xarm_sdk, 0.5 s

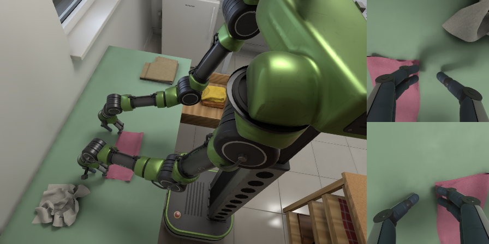R 575 -122 172, -14 0 -99, -99 2 14, 34, tips 0 -26 145, 12 25 147, -12 25 147. L 574 118 173, -14 0 -99, 99 1 -14, 34, tips 0 26 145, 12 -25 147, -12 -25 147. Base. Camera 214 471 1190, 0 -58 -82, -99 -14 9
right.set_servo_cartesian([575.1, -122.2, 172.1, 171.9, -0.1, -91.3])
right.set_gripper_position(230)
right.move_thumb(0.0, -26.2, 145.3)
right.move_index(11.5, 25.1, 146.6)
right.move_middle(-11.5, 25.0, 146.6)
left.set_servo_cartesian([573.9, 118.3, 173.1, -171.9, 0.1, 90.7])
left.set_gripper_position(230)
left.move_thumb(0.0, 26.0, 145.5)
left.move_index(11.5, -25.0, 146.7)
left.move_middle(-11.5, -25.3, 146.6)
base.move(0.0, 0.0, 0.0)

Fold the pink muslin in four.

right.set_servo_cartesian([578.4, -120.8, 193.6, 171.9, -0.1, -91.3])
right.set_gripper_position(231)
right.move_thumb(0.0, -25.7, 145.3)
right.move_index(11.5, 25.2, 146.6)
right.move_middle(-11.5, 25.2, 146.6)
left.set_servo_cartesian([577.3, 118.1, 194.8, -171.9, 0.1, 90.7])
left.set_gripper_position(231)
left.move_thumb(0.0, 26.1, 145.4)
left.move_index(11.5, -25.5, 146.7)
left.move_middle(-11.5, -25.5, 146.5)
base.move(0.1, 0.0, 0.0)
